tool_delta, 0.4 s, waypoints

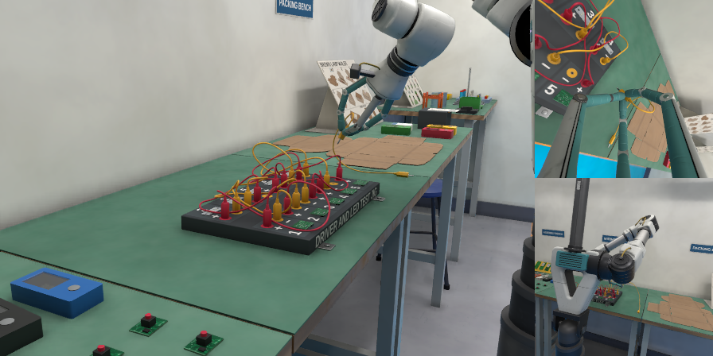R 177 172 1108, -38 71 59, 31 -50 81, 2, tips 0 -4 197, 9 3 198, -9 3 198. Base. Camera 1102, 0 25 97, 100 -1 0

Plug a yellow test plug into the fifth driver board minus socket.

R484456458494496461498t500503499i487497495m513497495 B500500500
